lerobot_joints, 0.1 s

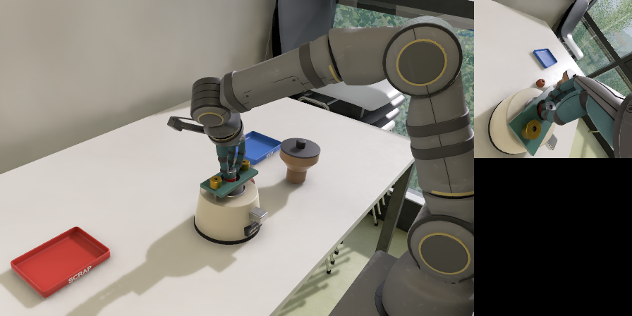R joints -3 16 13 104 -44 71 114, 472 -8 873, 0 -1 -100, 17 -98 1, 15, tips 12 25 105, 20 50 105, 5 54 106. Torso joints 421. Base. Camera 27 594 1334, 50 -71 -50, -79 -61 6
{"j1.pos": -2.6, "j2.pos": 16.3, "j3.pos": 12.9, "j4.pos": 103.5, "j5.pos": -43.7, "j6.pos": 70.9, "j7.pos": 114.0, "grip.pos": 18, "thumb_x.pos": 12.1, "thumb_y.pos": 24.6, "thumb_z.pos": 104.5, "index_x.pos": 20.3, "index_y.pos": 50.4, "index_z.pos": 105.0, "middle_x.pos": 5.4, "middle_y.pos": 53.7, "middle_z.pos": 105.5, "t1.pos": 420.6, "forward.pos": 0.0, "left.pos": 0.0, "turn_left.pos": 0.0}

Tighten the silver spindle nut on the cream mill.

{"j1.pos": -2.8, "j2.pos": 17.4, "j3.pos": 12.7, "j4.pos": 101.9, "j5.pos": -42.6, "j6.pos": 73.1, "j7.pos": 115.8, "grip.pos": 0, "thumb_x.pos": 17.9, "thumb_y.pos": 44.3, "thumb_z.pos": 97.6, "index_x.pos": 18.7, "index_y.pos": 43.6, "index_z.pos": 102.5, "middle_x.pos": 5.1, "middle_y.pos": 44.5, "middle_z.pos": 102.1, "t1.pos": 420.6, "forward.pos": 0.0, "left.pos": 0.0, "turn_left.pos": 0.0}
